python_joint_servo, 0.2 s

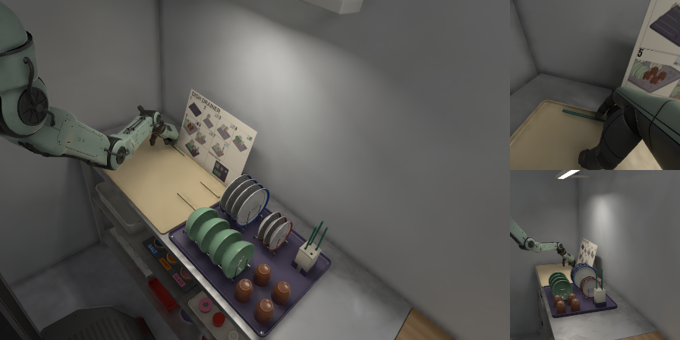R joints -41 36 49 -9 -48 57, 638 509 830, -9 41 -91, 99 -3 -11, 48, tips 20 11 149, 20 102 149, 8 53 89, -13 49 79. Torso joints 704. Base. Camera 60 -622 1729, 59 51 -63, 74 -65 16
arm.servo_j([-0.723, 0.629, 0.849, -0.161, -0.834, 0.990])
arm.gripper.move(0.048)
arm.move_thumb(0.020, 0.011, 0.149)
arm.move_index(0.020, 0.102, 0.149)
arm.move_middle(0.008, 0.053, 0.089)
arm.move_ring(-0.013, 0.049, 0.079)
torso.move(0.704)
base.move(0.000, 0.000, 0.000)

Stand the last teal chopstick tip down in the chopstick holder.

arm.servo_j([-0.727, 0.568, 0.956, -0.157, -0.881, 0.986])
arm.move_thumb(0.019, 0.010, 0.149)
arm.move_index(0.020, 0.102, 0.150)
arm.move_middle(0.008, 0.052, 0.088)
base.move(0.000, 0.000, 0.001)
